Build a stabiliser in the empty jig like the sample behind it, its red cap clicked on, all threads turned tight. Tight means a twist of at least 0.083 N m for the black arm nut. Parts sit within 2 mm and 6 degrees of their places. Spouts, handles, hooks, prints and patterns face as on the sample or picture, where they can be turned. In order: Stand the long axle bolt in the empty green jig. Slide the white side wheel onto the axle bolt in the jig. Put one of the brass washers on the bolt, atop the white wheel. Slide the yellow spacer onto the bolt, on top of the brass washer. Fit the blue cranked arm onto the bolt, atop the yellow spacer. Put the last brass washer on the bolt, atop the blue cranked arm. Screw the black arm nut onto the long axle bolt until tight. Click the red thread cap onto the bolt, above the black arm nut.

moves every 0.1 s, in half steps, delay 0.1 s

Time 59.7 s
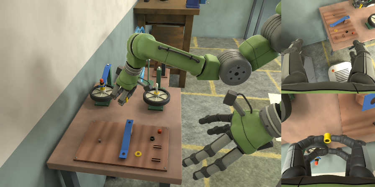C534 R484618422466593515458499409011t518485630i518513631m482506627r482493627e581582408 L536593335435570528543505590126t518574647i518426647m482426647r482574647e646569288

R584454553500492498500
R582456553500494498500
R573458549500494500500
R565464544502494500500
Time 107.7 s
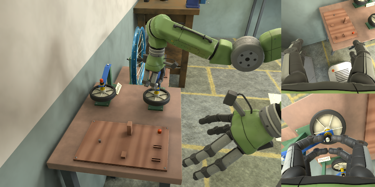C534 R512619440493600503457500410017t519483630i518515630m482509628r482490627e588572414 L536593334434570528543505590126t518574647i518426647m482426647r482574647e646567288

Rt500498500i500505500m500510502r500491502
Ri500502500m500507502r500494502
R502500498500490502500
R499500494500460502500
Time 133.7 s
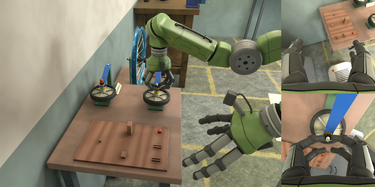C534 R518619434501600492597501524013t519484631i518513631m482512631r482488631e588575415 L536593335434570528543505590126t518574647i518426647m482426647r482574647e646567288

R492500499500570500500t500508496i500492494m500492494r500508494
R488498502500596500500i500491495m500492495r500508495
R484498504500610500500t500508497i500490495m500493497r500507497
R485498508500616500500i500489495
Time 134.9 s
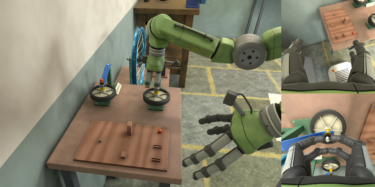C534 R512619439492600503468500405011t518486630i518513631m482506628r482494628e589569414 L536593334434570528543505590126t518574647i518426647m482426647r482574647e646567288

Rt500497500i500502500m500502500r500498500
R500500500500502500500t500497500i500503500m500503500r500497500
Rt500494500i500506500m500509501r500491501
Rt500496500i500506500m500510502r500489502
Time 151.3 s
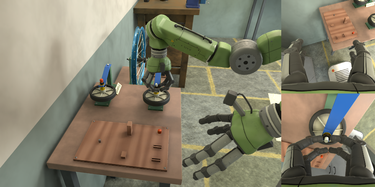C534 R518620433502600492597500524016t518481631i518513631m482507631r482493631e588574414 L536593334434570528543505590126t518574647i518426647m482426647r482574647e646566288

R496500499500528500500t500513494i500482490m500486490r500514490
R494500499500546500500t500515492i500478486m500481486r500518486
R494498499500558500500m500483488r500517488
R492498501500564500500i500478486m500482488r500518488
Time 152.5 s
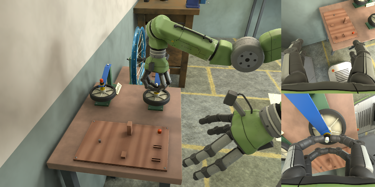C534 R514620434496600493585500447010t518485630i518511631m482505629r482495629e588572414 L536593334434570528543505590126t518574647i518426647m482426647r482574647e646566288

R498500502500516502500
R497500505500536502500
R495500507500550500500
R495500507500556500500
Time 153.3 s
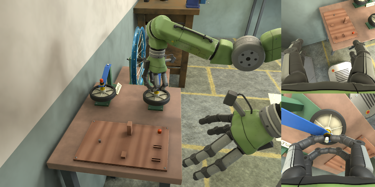C534 R513620435493600496548500412010t518485631i518511631m482505629r482495629e589571414 L536593334434570528543505590126t518574647i518426647m482426647r482574647e646567288

hold
hold
R500498502502510500500
R499498504502522500500
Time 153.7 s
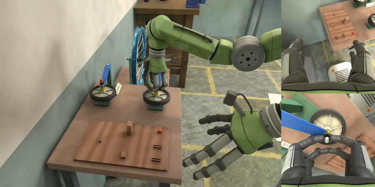C534 R512620436493600496546500411010t518485631i518511631m482505629r482495629e589571414 L536593334434570528543505590126t518574647i518426647m482426647r482574647e646567288

R499500504500526502500
R501500504500522502500
R500500502500514500500
R500500502
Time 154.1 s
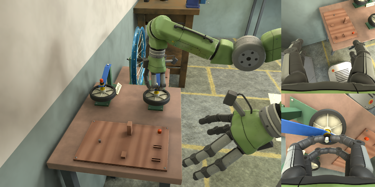C534 R512620436492600497531500405010t518485631i518511631m482505629r482495629e589571414 L536593334434570528543505590126t518574647i518426647m482426647r482574647e646567288

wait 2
Rt500510494i500482489m500486491r500513491
Rt500504498i500493497m500495497r500505497
Rt500499500i500500501m500500501r500500501
Rt500499500i500501500m500501500r500499500
Rt500498500i500502500m500502500r500498500
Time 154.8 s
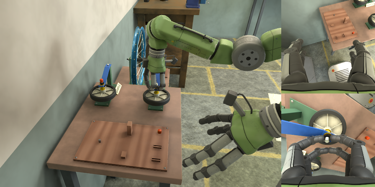C534 R512620436492600497531500405014t518483631i518513631m482507630r482493630e589571414 L536593334434570528543505590126t518574647i518426647m482426647r482574647e646567288

Rt500498500i500502500m500502499r500498499
Rt500494500i500506500m500507500r500493500
Rt500491499i500509499m500512500r500488500
Rt500492500i500509499m500511501r500489501
Rt500494500i500506499r500492501
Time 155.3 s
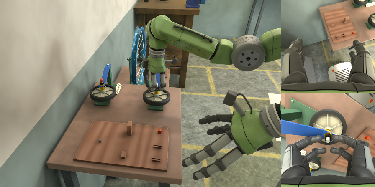C534 R512620436492600497531500405028t518477630i518520630m482517630r482483630e589571414 L536593334434570528543505590126t518574647i518426647m482426647r482574647e646567288

Rt500496502i500501500
Ri500499500
Ri500498500m500501500
Rt501499501
Rt501499501
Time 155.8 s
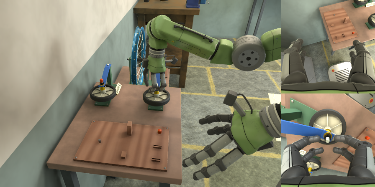C534 R512620436492600498531500405030t518475630i518521630m482520631r482480630e589571414 L536593334434570528543505590126t518574647i518426647m482426647r482574647e646567288

hold
Rt500500501
R502500500500496500500
R504500497500474500500t500500502
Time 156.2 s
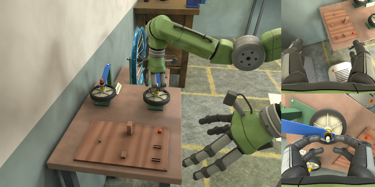C534 R512620436492600498531500405029t519476630i518521630m482520631r482480630e589571414 L536593334434570528543505590126t518574647i518426647m482426647r482574647e646567288

R505502493500450500500
R507502491498430500500
R509500489498418500500t500504500i500498500m500497500r500503500
R511500490500414500500t499506500i500496500m500495500r500505500
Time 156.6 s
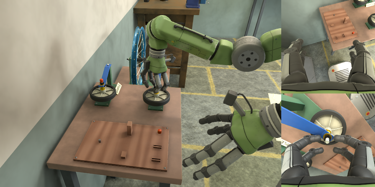C534 R513620435494600495565500424029t519476632i518521630m482520631r482480630e589572414 L536593334434570528543505590126t518574647i518426647m482426647r482574647e646567288

R511500492500416500500t499507499i500496500
R509498495500426500500t500505499i500496500m500495500r500505500
R510498497500442500500t500503499i500496500m500495500r500505500
R506500499500468500500t500503500i500496500m500495500r500505500
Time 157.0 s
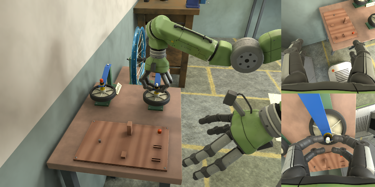C534 R515620433498600493596500472017t518483631i518516630m482515631r482485630e588573414 L536593335434570528543505590126t518574647i518426647m482426647r482574647e646567288

R504500499t500503500i500496500m500495500r500505500
Rt500501500i500498500m500495500r500505500
R502500500500500500500t500498500i500501500m500495500r500505500
Rm500495500r500505500
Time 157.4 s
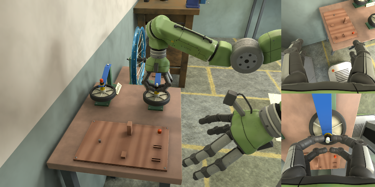C534 R516620433499600492598500480013t518485631i518514631m482509631r482491631e588573414 L536593334434570528543505590126t518574647i518426647m482426647r482574647e646567288

R500500500500504500500t500503499i500497498m500497498r500503498
R498500500500518500500t500509496i500488494m500491493r500509493
R496498501500536500500t500514493i500481489m500484488r500516488
R494498503500550500500t500514492i500480488m500482487r500517487
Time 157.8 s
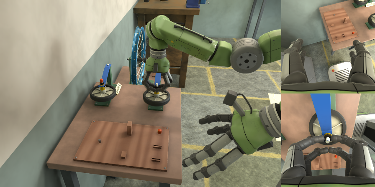C534 R515620433498600493596500472011t518486630i518513630m482506629r482494629e588573414 L536593334434570528543505590126t518574647i518426647m482426647r482574647e646567288

R492498503500556502500i500480488r500517488
R495498505500552502500m500483489r500517489
R496498503500540500500i500479487
R498500502500522500500
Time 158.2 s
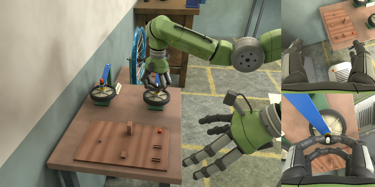C534 R514620434495600494579500439010t518487630i518513630m482505629r482495629e589572414 L536593334434570528543505590126t518574647i518426647m482426647r482574647e646567288

R500500500500508500500
hold
hold
hold
hold
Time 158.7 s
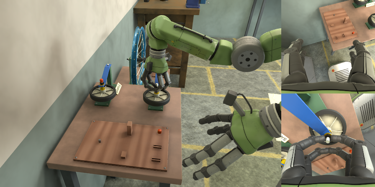C534 R514620434495600494576500435010t518487630i518513630m482505629r482495629e588572414 L536593334434570528543505590126t518574647i518426647m482426647r482574647e646567288

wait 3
R500500500500516500500
R498500502500530500500
R496500503500536502500e502506500 Le500498500
R498500502500532502500
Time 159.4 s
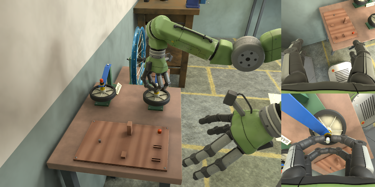C534 R513620435495600495566500425011t518486631i518514630m482505629r482495629e589572414 L536593335434570528543505590126t518574647i518426647m482426647r482574647e646567288

R498500500500520500500
hold
hold
hold
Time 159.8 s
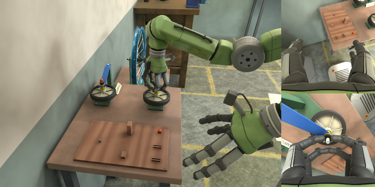C534 R513620435494600496558500418012t518486631i518514631m482505629r482495629e588572414 L536593335434570528543505590126t518574647i518426647m482426647r482574647e646567288

R498502498500508502500
R498502500500514502500
R498502500500516502500
R498502500500514500500
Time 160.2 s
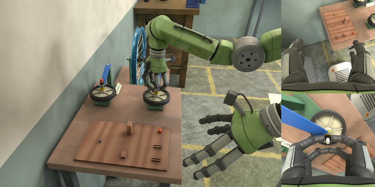C534 R513620435494600496553500415012t518486631i518514631m482505629r482495629e589572414 L536593334434570528543505590126t518574647i518426647m482426647r482574647e646567288

R498502500500510500500
hold
R498502498
hold
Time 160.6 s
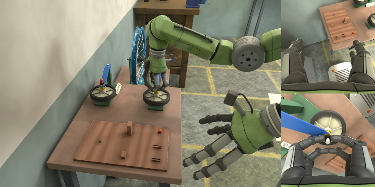C534 R513620436494600496548500412012t518486631i518514631m482505629r482495629e589572414 L536593334434570528543505590126t518574647i518426647m482426647r482574647e646567288

R498502498500498502500
R499502496498490502500
R499502496498482500500
R501502496500478500500
R501502496500480500500t500511493i500483490m500487491r500513491
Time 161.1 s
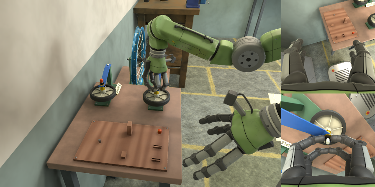C534 R513620435493600495556500417011t518486631i518514631m482505629r482495629e589572414 L536593334434570528543505590126t518574647i518426647m482426647r482574647e646567288

R501502496500484500500t500504498i500494497m500495497r500505497
R499500496500490500500t500499500i500501500m500500501r500500501
R500500498t500498500i500502500m500501500r500499500
Rt500498500i500503500m500501500r500498500
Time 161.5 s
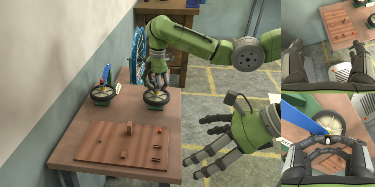C534 R513620435494600495563500423013t518485631i518514631m482507630r482494630e588572414 L536593335434570528543505590126t518574647i518426647m482426647r482574647e646567288

R500500498500498502500t500498500i500503500m500502499r500498499
R502496498500500502500t500498500i500503501
R502482498500508502500t500493500i500509501m500511500r500489500
R502466498499516504500i500507500m500512501r500488501
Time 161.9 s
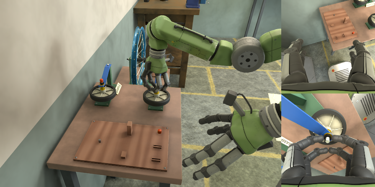C534 R513620435493600495563500423019t518482631i518517631m482508629r482492629e589572414 L536593334434570528543505590126t518574647i518426647m482426647r482574647e646567288

R502458488499522506500t500496500i500504500m500511501r500489501
R503458475499524506500t500501500i500500499r500494501
R503474461499526506500
R503492449497528506500i500499500
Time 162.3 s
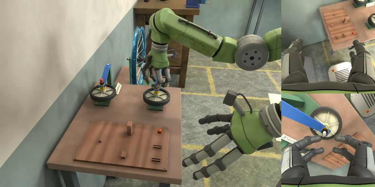C534 R513611431488599496550502413028t518478631i518522631m482520630r482480630e592569412 L536593335434570528543505590126t518574647i518426647m482426647r482574647e646567288

R503516435497534508500
R501530421497542510500
R502540413495546511500
R504544411496548513500
